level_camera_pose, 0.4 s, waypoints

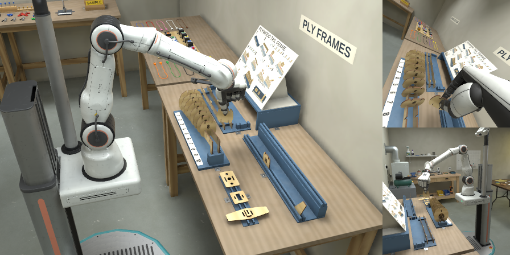R 144 826 1352, 6 99 10, 32 -11 94, 0, tips 21 55 176, 23 75 178, 9 64 89, -15 61 79, -31 59 72. Base. Camera 1051, 0 56 83, 100 0 0
R536706588506599510532489594000t500500500i500500500m500500500r500500500l500500500 B500500500

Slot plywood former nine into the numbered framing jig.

R525705583500599511496489599000t502514495i503486494m500499500r500501500l501499500
